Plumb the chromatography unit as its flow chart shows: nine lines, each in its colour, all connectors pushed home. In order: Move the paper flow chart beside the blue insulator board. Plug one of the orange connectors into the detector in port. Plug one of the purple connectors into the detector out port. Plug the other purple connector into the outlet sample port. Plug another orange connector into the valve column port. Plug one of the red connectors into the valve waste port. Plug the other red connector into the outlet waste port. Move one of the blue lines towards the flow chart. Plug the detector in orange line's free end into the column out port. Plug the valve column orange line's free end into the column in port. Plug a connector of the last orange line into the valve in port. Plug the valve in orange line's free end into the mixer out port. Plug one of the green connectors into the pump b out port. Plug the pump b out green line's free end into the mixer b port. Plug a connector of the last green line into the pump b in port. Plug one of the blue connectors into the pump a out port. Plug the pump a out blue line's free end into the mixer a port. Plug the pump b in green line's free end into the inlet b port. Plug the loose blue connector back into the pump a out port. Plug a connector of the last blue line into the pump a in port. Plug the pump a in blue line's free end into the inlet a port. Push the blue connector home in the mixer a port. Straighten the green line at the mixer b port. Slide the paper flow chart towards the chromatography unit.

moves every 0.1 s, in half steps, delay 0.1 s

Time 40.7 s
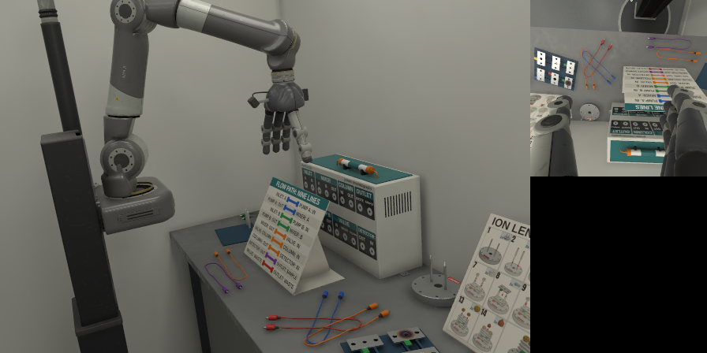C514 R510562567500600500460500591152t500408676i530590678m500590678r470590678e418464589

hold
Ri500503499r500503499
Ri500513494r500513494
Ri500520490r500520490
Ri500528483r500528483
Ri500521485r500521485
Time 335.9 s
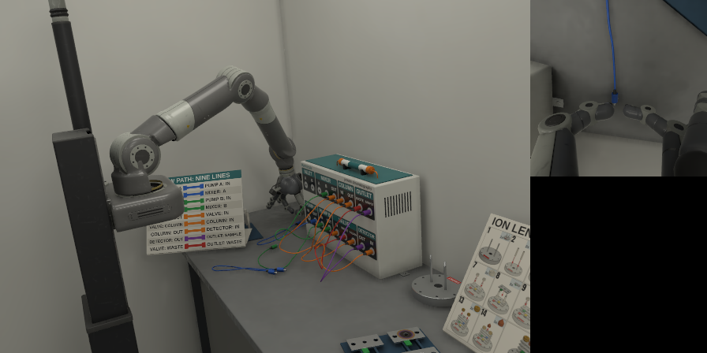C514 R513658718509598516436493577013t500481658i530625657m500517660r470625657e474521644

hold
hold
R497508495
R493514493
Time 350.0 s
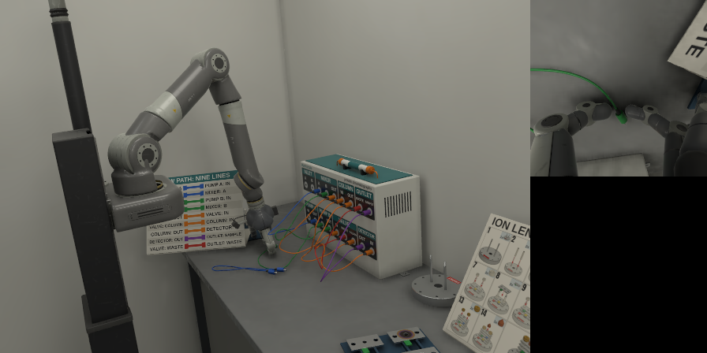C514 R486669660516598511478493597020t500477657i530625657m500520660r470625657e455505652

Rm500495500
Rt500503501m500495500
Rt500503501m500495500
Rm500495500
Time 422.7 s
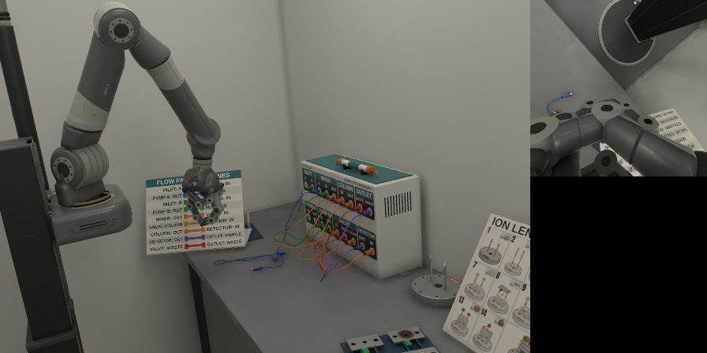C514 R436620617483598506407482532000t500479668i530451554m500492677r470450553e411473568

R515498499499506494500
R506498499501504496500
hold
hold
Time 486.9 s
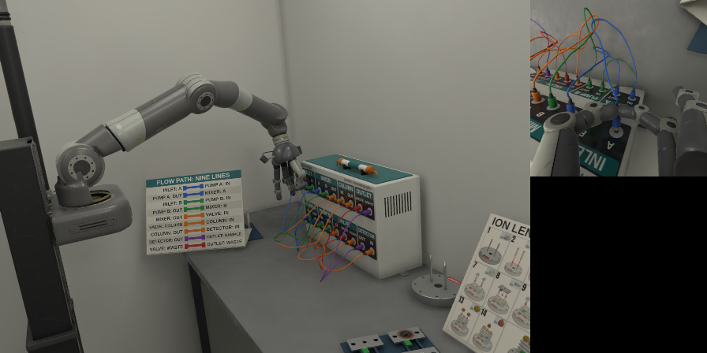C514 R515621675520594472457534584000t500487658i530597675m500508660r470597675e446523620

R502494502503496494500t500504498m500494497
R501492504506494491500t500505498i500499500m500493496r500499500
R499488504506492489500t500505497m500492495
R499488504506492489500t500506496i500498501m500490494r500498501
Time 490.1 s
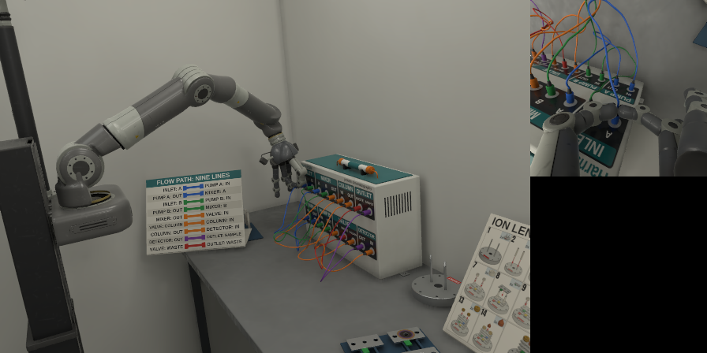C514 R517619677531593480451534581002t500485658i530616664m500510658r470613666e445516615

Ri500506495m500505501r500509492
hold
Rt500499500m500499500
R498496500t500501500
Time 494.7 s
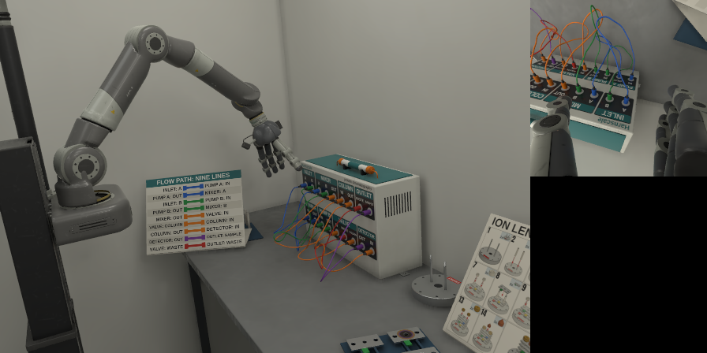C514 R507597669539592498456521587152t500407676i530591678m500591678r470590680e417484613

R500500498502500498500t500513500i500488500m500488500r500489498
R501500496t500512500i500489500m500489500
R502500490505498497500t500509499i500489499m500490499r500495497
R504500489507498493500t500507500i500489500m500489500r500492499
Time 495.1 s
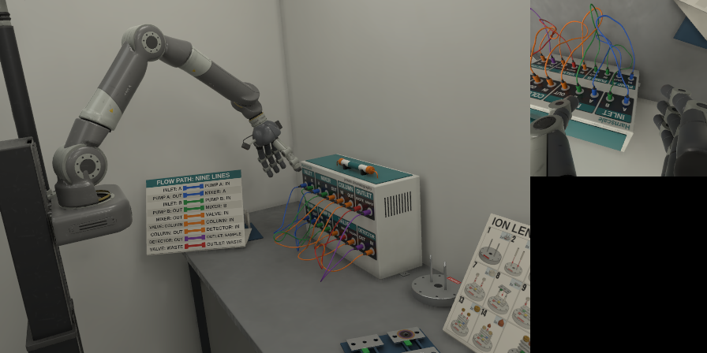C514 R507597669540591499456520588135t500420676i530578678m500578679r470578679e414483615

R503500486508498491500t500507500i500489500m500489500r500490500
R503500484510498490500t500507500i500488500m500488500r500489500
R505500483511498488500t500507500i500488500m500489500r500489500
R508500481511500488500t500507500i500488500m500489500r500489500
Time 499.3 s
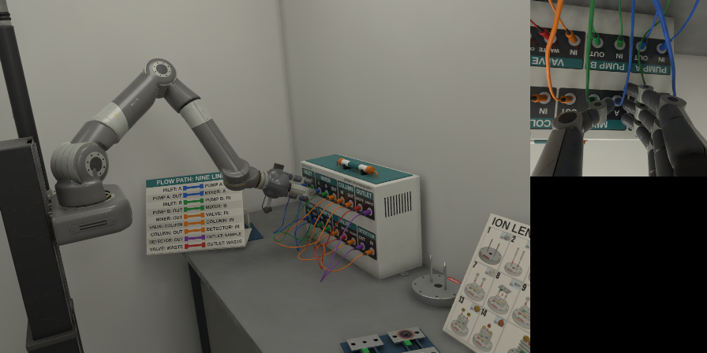C514 R524617653581540543453500589013t500481676i530517678m500517678r470517678e413510646

hold
hold
Rt500504500i500496500m500495500r500496500
Rt500505500
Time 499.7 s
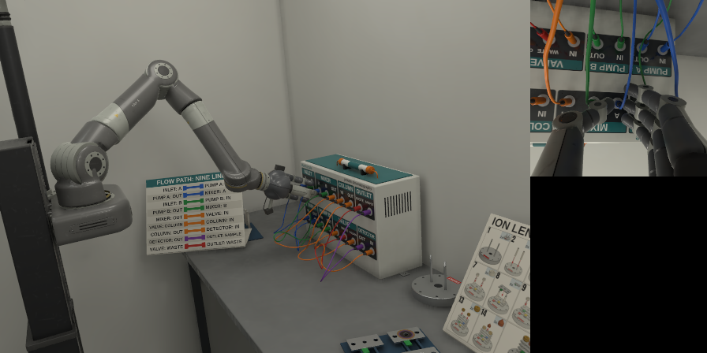C514 R525618653581540543453500588012t500481676i530517678m500517678r470517678e414511647

Rt500505500i500495500m500494500r500495500
Rt500505500i500495500m500499500r500495500
Rt500505500i500495500r500495500
Rt500499500i500495500r500495500
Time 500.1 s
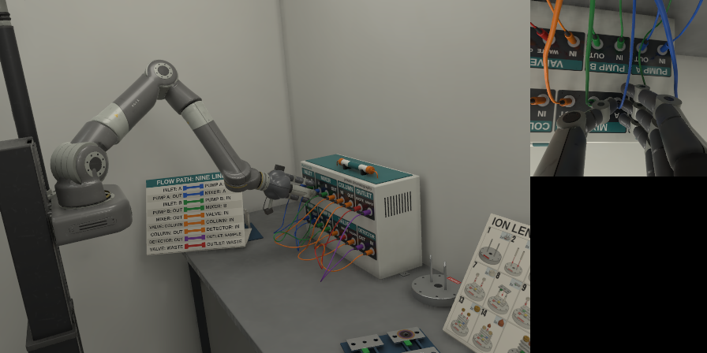C514 R524618653581540543453500588004t500486676i530511678m500513679r470511678e414511647

Rt500506497i500498499m500494498r500497499
Rt500518491i500492496m500487495r500492496
Rt500528485i500487494m500482493r500487494
Rt500530483i500487494m500480492r500487494
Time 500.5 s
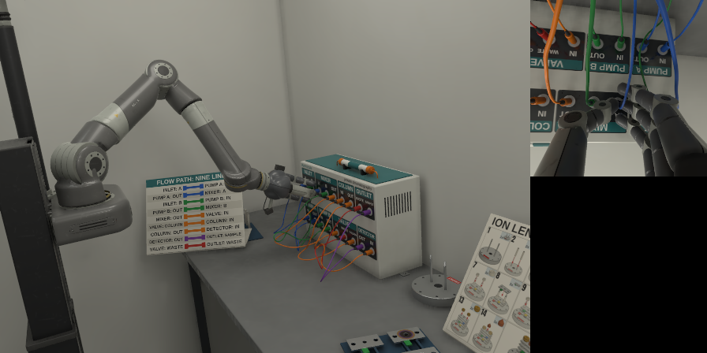C514 R525618653581540543453500588000t500489675i530504676m500513678r470504676e414511647

Ri500492496r500492496
Ri500496498m500477491r500496498
hold
R497500504m500475490
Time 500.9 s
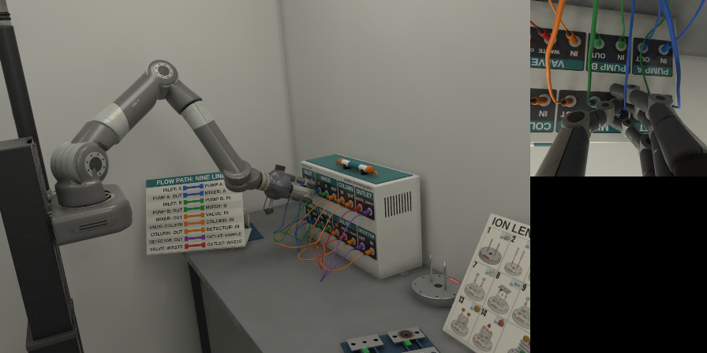C514 R525618652581540543453500589000t500494674i530494671m500516680r470494671e414511646

Rt500525485
Rt500526483i500498500m500474489r500499500
R498500500t500527482m500473488r500498499
R500500498t500528482i500498499
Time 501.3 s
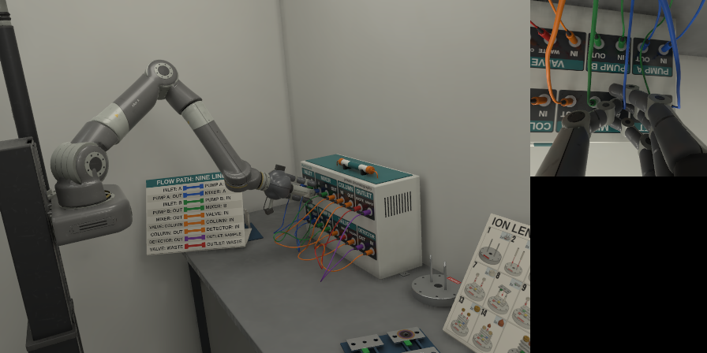C514 R525618652581540543453500589000t500495673i530493671m500516680r470493671e414511646

R501500496i500498499m500472488r500498499
R503500494
R505500497m500470488
R508500500
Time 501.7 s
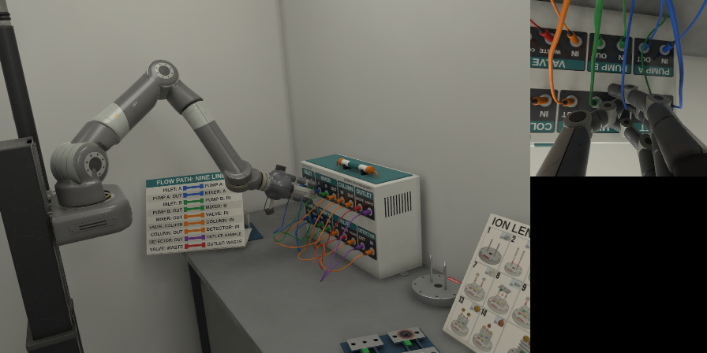C514 R525618652581540543453500588000t500498672i530491670m500519681r470491670e415511646

R510500502
R511500504t500524484i500499500m500468487r500499500
R511500504
R511500504
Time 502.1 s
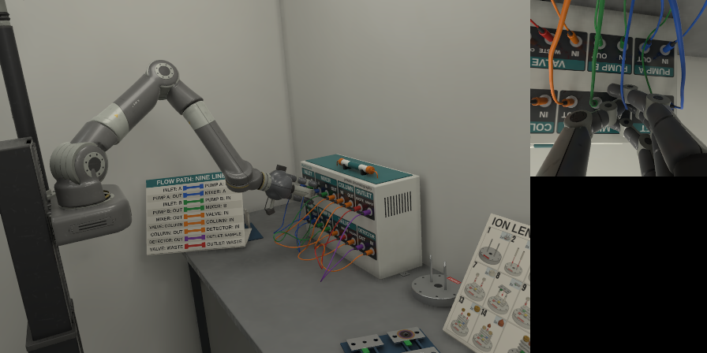C514 R526618652580541543453500588000t500499672i530491670m500520681r470490670e416511646

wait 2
R513500505
R515500507
R517500507
R519500508
R521500508
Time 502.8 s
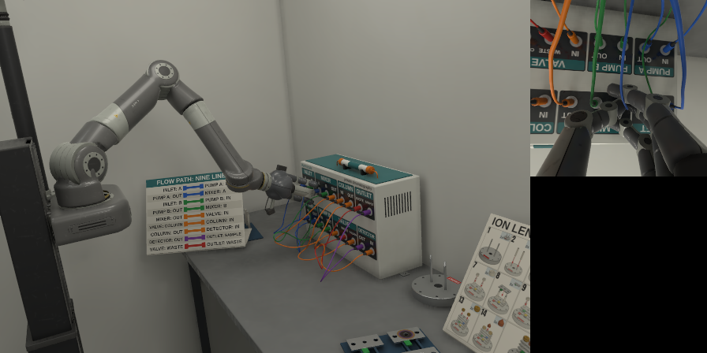C514 R526618652580541544452500588000t500500671i530491670m500521681r470490670e416511646

hold
hold
R509498504e492504509
R498498502t500522485m500471489e488500510
R498500502t500512491i500506502m500474490r500507503e491500506
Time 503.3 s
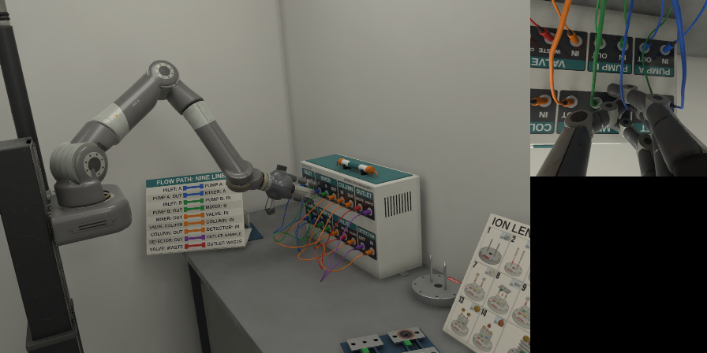C514 R526618652580541544452500588000t500500671i530491670m500521681r470490670e416511646

Rt500493501i500520506m500488495r500520507e495500503
Rt500479504i500528507m500498496r500524507
Rt500478504i500523505m500500496r500524505
Rt500479504m500502498
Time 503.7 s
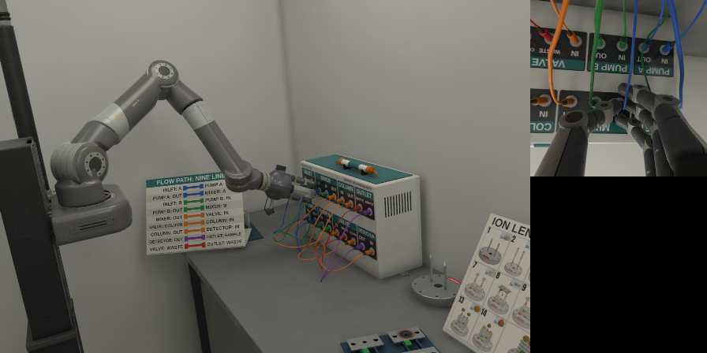C514 R525618652581540543453500588006t500489674i530512677m500518679r470509676e415511646

Rt500490502m500503499r500508501
Rt500497501m500501501
hold
Rt500501500
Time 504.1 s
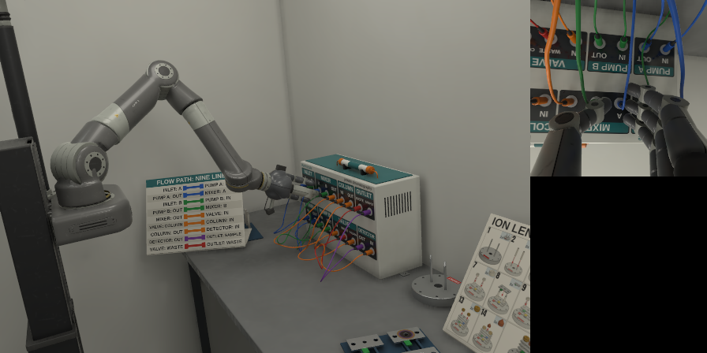C514 R526618652581540543453500588022t500476676i530520678m500521678r470520678e415511646

R498498498
R496496501
R491494502
R489490502500500502500t500501500
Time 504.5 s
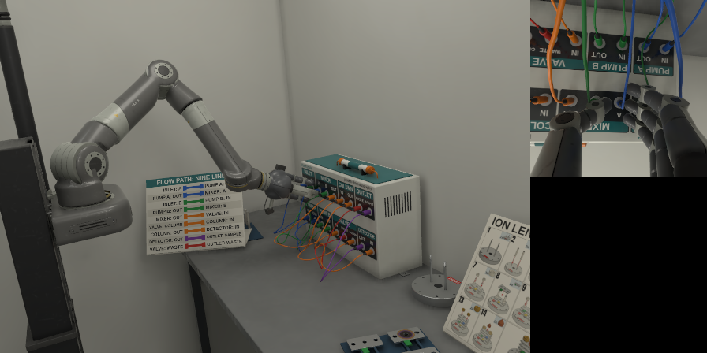C514 R525617652581540543453500588021t500477676i530520678m500521678r470520678e414511646

R488482500
R485472495497502506500
R483464495494504509500
R478454496493504515500
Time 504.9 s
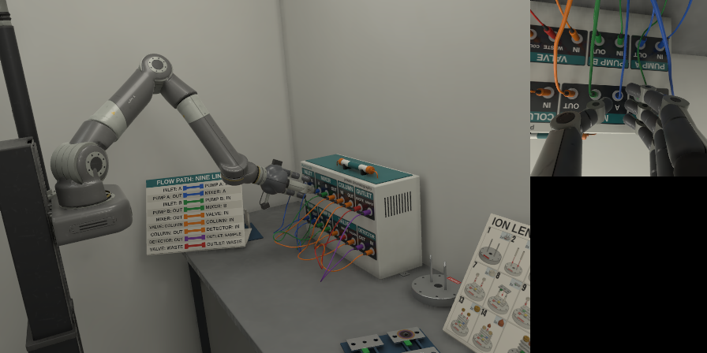C514 R522612652580544541454500589020t500477676i530520678m500521678r470520678e411506645

R474450497490504520500t500496500i500504501m500504500r500504501
R473448501487504524500t500489500i500511501m500511500r500511501
R470452508486504528500i500511500r500510500
R475464513487504524500
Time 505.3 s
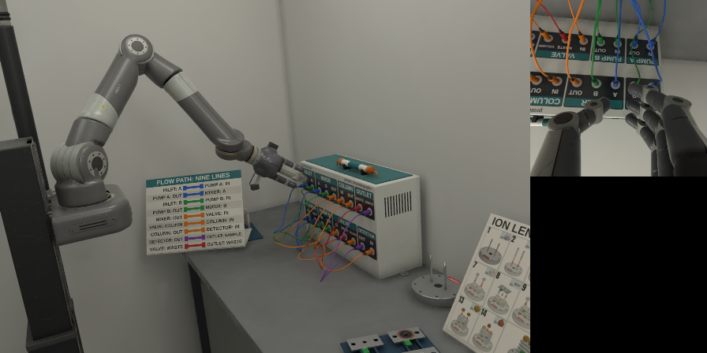C514 R516602652573559535457500590032t500472676i530527679m500527678r470527679e401490636

R481476515488504520500
R484482517488504520500i500501500
R487484516490504518500r500501500
R489486512493502515500
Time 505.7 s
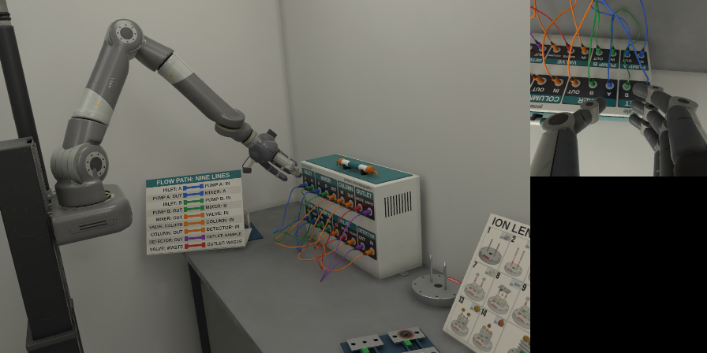C514 R511597655564572527460502591041t500467676i530532678m500531678r470531678e398479622

R491490513493502513500e539484424
R493492515492502511500e537492436
R489494516494500511500e532496451
R491492515493502513500e527500465
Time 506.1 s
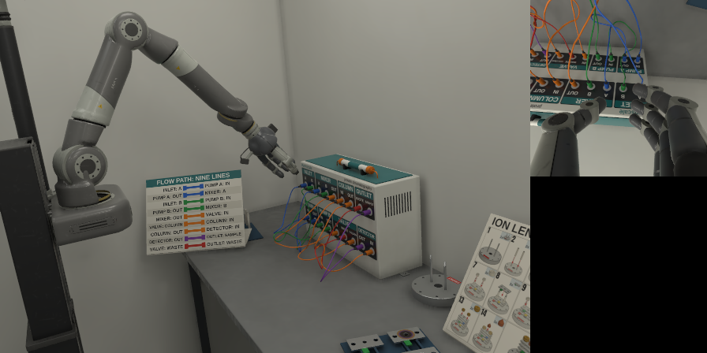C514 R509595658558579521461504592042t500467676i530532678m500531678r470531678e405475607

R488494522490504520500
R486496530487504526500
R488496528487502524500
R492498523488502518500
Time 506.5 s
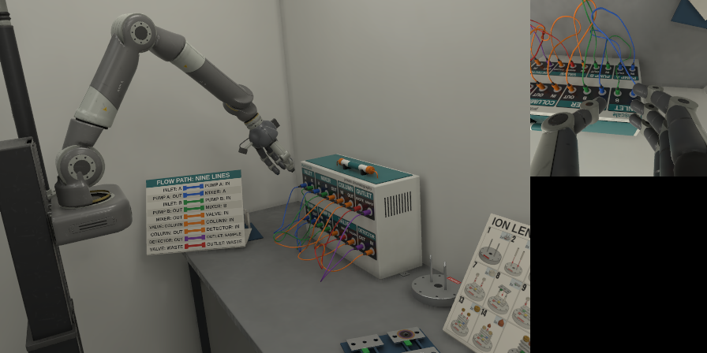C514 R507594662545588513463505593042t500467676i530532678m500531678r470531678e412476601

R495498513494500511500
R497500507497500506500
hold
hold
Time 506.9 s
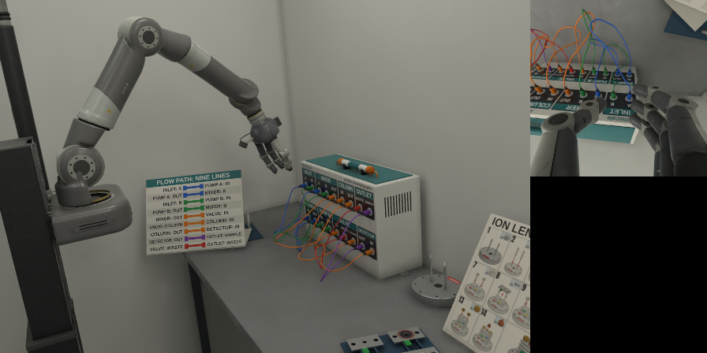C514 R505594665539592509463507593042t500467676i530532678m500531678r470531678e416479602

hold
R505502493505500495500t500505500i500496500m500495500r500496500
R509504483511498486500t500513500i500488500m500487500r500488500
R513506474514496478500i500488500m500487500r500488500
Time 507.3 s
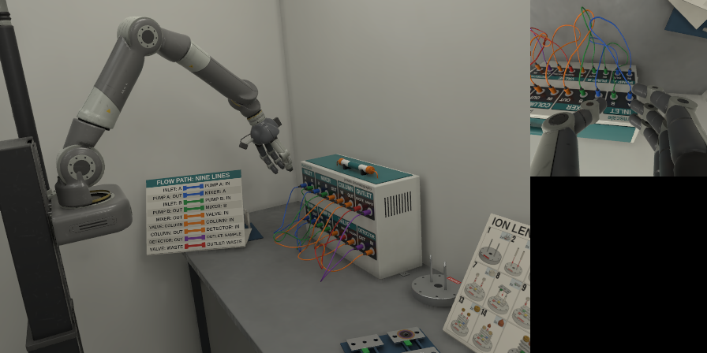C514 R506594664542590511463506593037t500469676i530530678m500529678r470529678e415478602

R514506470515496476500t500504500i500497500m500497500r500497500
R510506478512496482500t500510497i500495499m500495498r500495499
R507506487507498487500t500504500i500496500m500497500r500496500
R506506489504498491500t500510496i500494498m500494498r500494498
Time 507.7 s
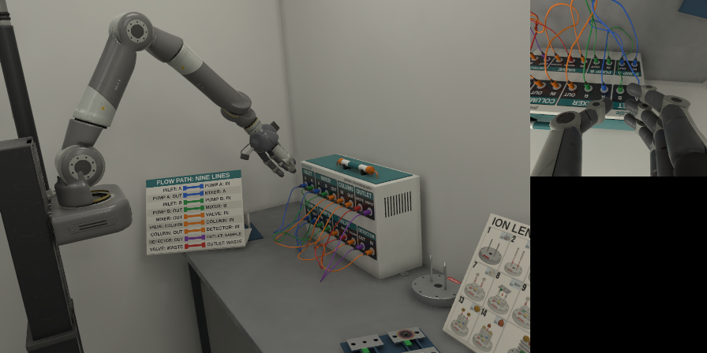C514 R509595659554582520461503592017t500480675i530521678m500520678r470520678e410475601

R506504491504498491500t500520491i500489496m500488496r500489496
R506506489506498491500t500502500i500498500m500498500r500499500
R504510491505498493500t500507498i500496499m500496499r500496499
R504508489503500493500t500489505i500504503m500505502r500504503
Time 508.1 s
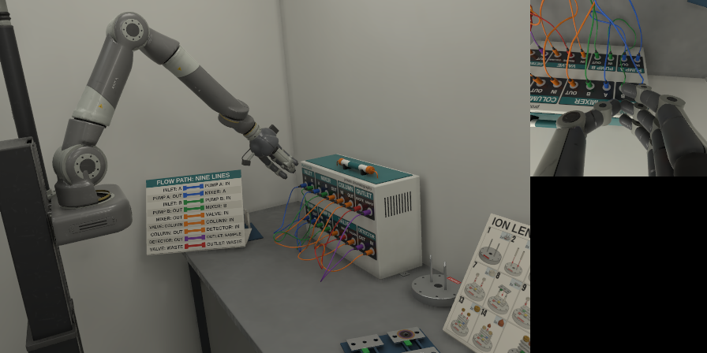C514 R510597657559577524460502591000t500490672i530513676m500513676r470514676e406475607

R506506489506500491500i500503502r500503502
R509510487509498487500
R515510487509498485500e470534582
R515510487507498485500e480536572
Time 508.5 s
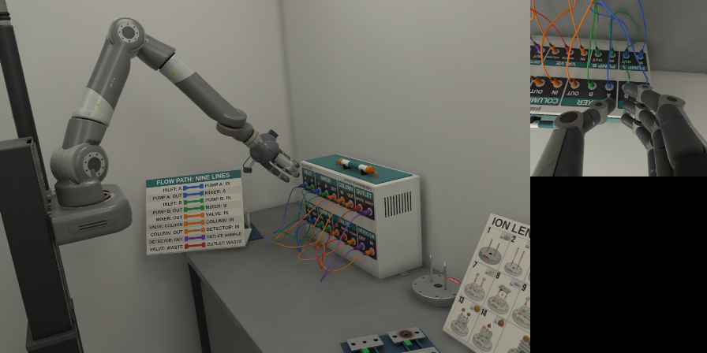C514 R512599654564571529459500591011t500482676i530516678m500517678r470516678e400478619

R515516487507498483500e494538562
R521526484510498478500e509554567
R525536485513496474500e526566566
R524542490511496474500e538570556
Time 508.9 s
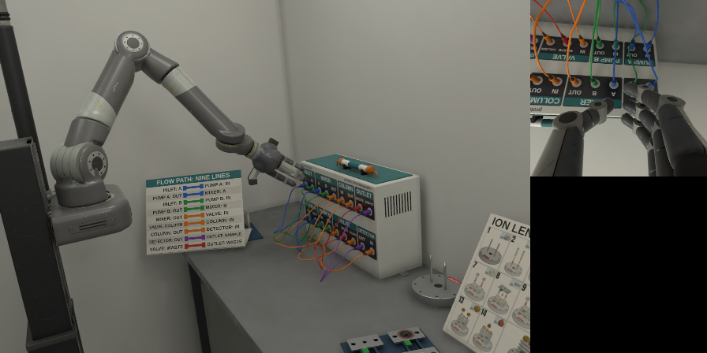C514 R516603652573559535457499590013t500481676i530516678m500517678r470516678e399487634

R521542496510496478500
R516540499510496482500
R516536503507496485500
R513534505506498489500
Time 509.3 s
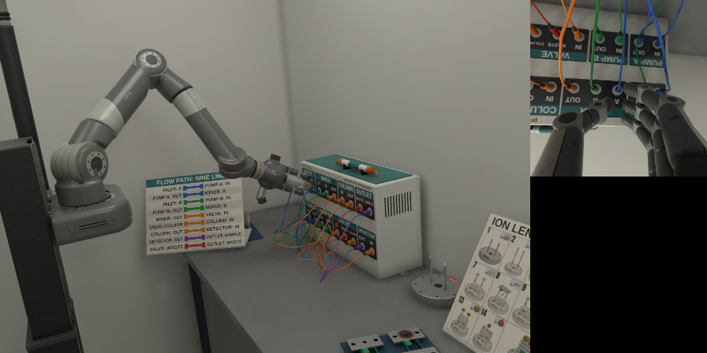C514 R521611651580544542454500589013t500481676i530516678m500517678r470516678e408501644

R511528504506498491500
R509522504503498494500
R507516503501500496500
R504510503
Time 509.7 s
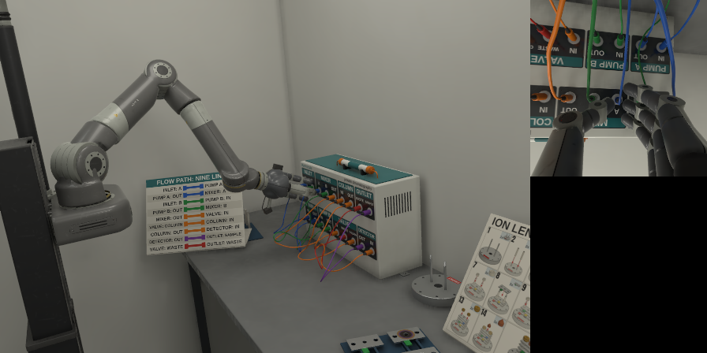C514 R524616652581538544453500588013t500481676i530516678m500517678r470516678e413510647

R502506502
hold
hold
Rt500503500i500497500m500497500r500497500
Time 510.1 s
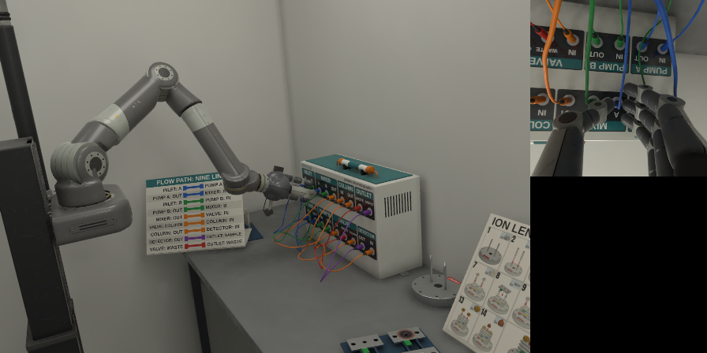C514 R524618653582538544453500588013t500481676i530516678m500517678r470516678e414512648

Rt500509497i500495498m500496499r500495498
Rt500503500i500498500m500497500r500497500
Rt500510496i500494498m500495498r500495498
Rt500518491i500490496m500490496r500490496
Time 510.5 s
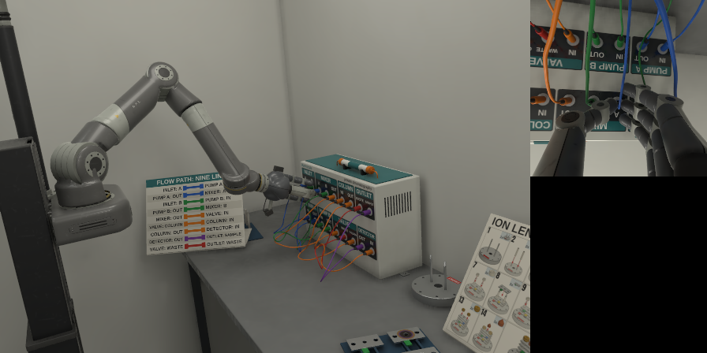C514 R524618653582538544453500588005t500486675i530513678m500514677r470513677e414512648

R500500500t500498502i500501501m500500501r500501501
Rt500495502
Rt500494503
hold
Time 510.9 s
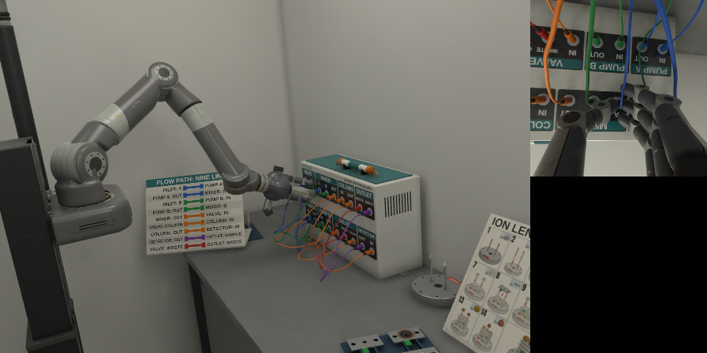C514 R524618653582538544453500588005t500486675i530512678m500514678r470512678e414512648

Rt500499500i500501500
R502500498
R504500499
R506500501
R507500503
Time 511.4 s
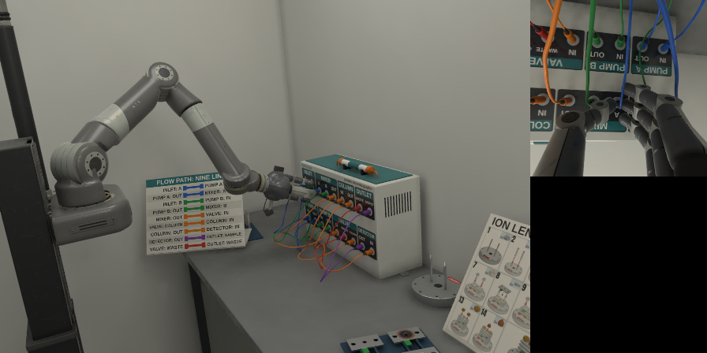C514 R524618653582538544453500588006t500484676i530513678m500514678r470513678e414512648

R507500503
R509500504
R511498504
R513498505m500499500
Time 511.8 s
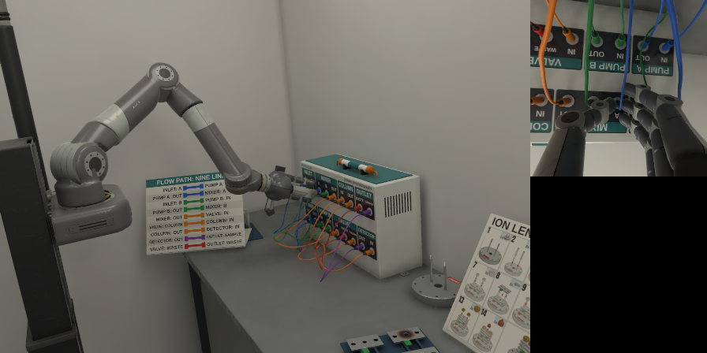C514 R526618653582538544453500588006t500484676i530513678m500514678r470513678e415513648

hold
R509502504t500501500
Rm500496499
Rt500502500m500495498
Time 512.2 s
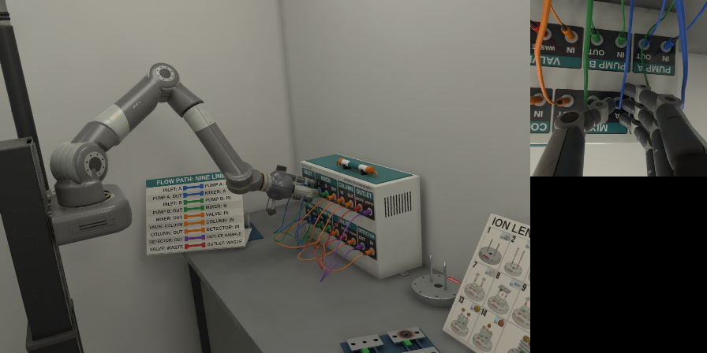C514 R527617654582538544453500588010t500483676i530513678m500516679r470513678e415513648

Rr500501500
Rt500503500m500494498
R506500503
R502500500m500494498
R498500500t500498499i500505500m500499498r500507501
R498500500t500497499i500506500m500500498r500508501
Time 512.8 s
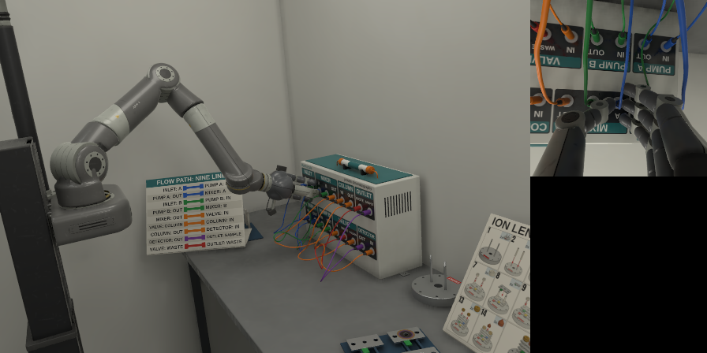C514 R527618654582537544453500588010t500483677i530513678m500516679r470513678e415513648

Rt500496498m500500498r500505500
Rt500497499m500500499
Rt500498500m500501500
R494498497
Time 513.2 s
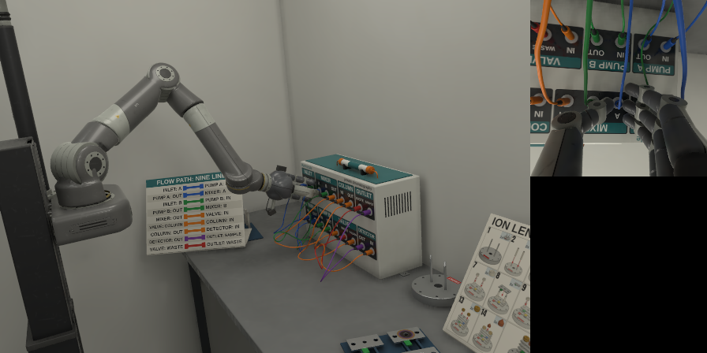C514 R526618654582538544453500588014t500480675i530519678m500517677r470519678e415513648

R489494496m500502501
R483488495
R479482492
R478474490
